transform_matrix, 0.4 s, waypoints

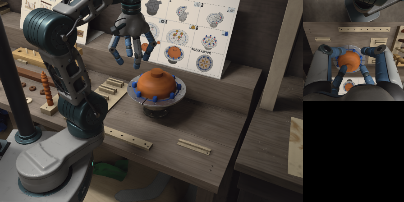R 292 313 293, 0 0 -100, -38 92 0, 64, tips 0 -41 157, 41 0 157, 0 41 158, -42 0 158. Base. Camera 424 -576 786, -6 80 -60, 100 8 0
matrix: -0.923 -0.384 -0.002 0.292 -0.384 0.923 -0.001 0.313 0.003 0.000 -1.000 0.293; gripper: 0.064; thumb: 0.000 -0.041 0.157; index: 0.041 0.000 0.157; middle: 0.000 0.041 0.158; ring: -0.042 0.000 0.158
base: 0.000 0.000 0.000

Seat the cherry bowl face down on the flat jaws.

done
